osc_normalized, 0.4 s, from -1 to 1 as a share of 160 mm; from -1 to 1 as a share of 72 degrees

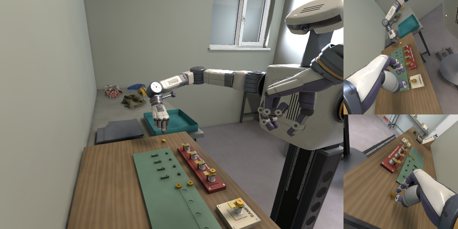R 501 -331 65, 0 4 -100, -3 100 4, 0, tips 16 30 123, 17 47 124, 6 43 72, -10 41 64, -21 39 58. L 379 180 293, 0 0 -100, -23 97 0, 25, tips 15 -27 124, 24 -67 125, 6 -67 125, -10 -40 66, -21 -39 59. Base. Camera 740 439 457, -32 -88 -35, -94 34 0

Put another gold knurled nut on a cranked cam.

[-0.183, 0.506, 0.097, -0.002, -0.006, 0.174, 1.00, -0.007, -0.011, 0.016, -0.007, 0.019, 0.020, 0.000, 0.001, 0.020, 0.001, -0.001, 0.018, -0.002, 0.000, 0.013, 0.000, 0.000, 0.000, 0.000, 0.000, 0.000, 0.47, 0.000, 0.000, 0.000, 0.000, 0.000, 0.000, 0.000, 0.000, 0.000, 0.000, 0.000, 0.000, 0.000, 0.000, 0.000, 0.000, 0.000, 0.000]
